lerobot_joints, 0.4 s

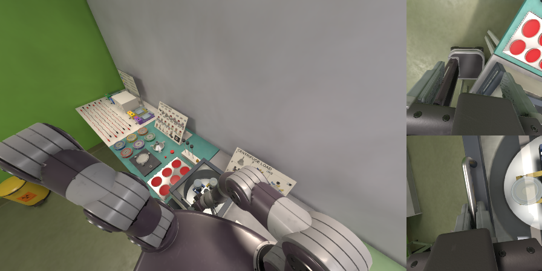R joints -48 12 84 73 106 30 -114, 207 136 1053, -16 54 -83, 83 -39 -41, 12. L joints 82 9 35 114 0 22 -2, 102 486 1181, 0 1 -100, 98 -18 0, 94. Torso joints 971. Base. Camera 18 26 1847, 66 18 -73, 26 -97 0
{"right_j1.pos": -48.0, "right_j2.pos": 11.7, "right_j3.pos": 84.5, "right_j4.pos": 73.0, "right_j5.pos": 105.7, "right_j6.pos": 29.8, "right_j7.pos": -114.4, "right_grip.pos": 13, "left_j1.pos": 82.0, "left_j2.pos": 8.7, "left_j3.pos": 34.6, "left_j4.pos": 114.1, "left_j5.pos": -0.1, "left_j6.pos": 21.8, "left_j7.pos": -2.1, "left_grip.pos": 100, "t1.pos": 970.9, "forward.pos": 0.0, "left.pos": 0.0, "turn_left.pos": 0.0}

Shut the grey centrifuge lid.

{"right_j1.pos": -48.6, "right_j2.pos": 16.8, "right_j3.pos": 84.5, "right_j4.pos": 70.5, "right_j5.pos": 110.3, "right_j6.pos": 30.3, "right_j7.pos": -118.5, "right_grip.pos": 10, "left_j1.pos": 82.0, "left_j2.pos": 8.9, "left_j3.pos": 34.8, "left_j4.pos": 114.1, "left_j5.pos": -0.1, "left_j6.pos": 21.4, "left_j7.pos": -2.1, "left_grip.pos": 100, "t1.pos": 973.3, "forward.pos": 0.1, "left.pos": -0.1, "turn_left.pos": 0.0}
